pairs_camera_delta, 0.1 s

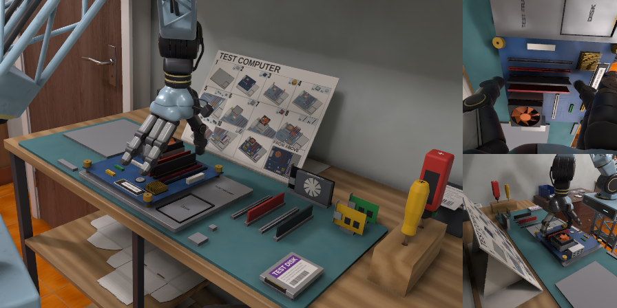R -134 4 1085, -8 91 40, -65 25 -71, 141, tips 0 -83 176, 30 120 161, 0 81 178, -30 125 157. Base. Camera 514, 8 -92 -39

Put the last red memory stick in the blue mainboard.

position x=+0 y=-1 z=+0 grip=+1 thumb thumb_x=+0 thumb_y=-1 thumb_z=+0 index index_x=+0 index_y=+6 index_z=-4 middle middle_x=+0 middle_y=+0 middle_z=+0 ring ring_x=+0 ring_y=-1 ring_z=+1 | base forward=+0 left=+0 turn_left=+0.0
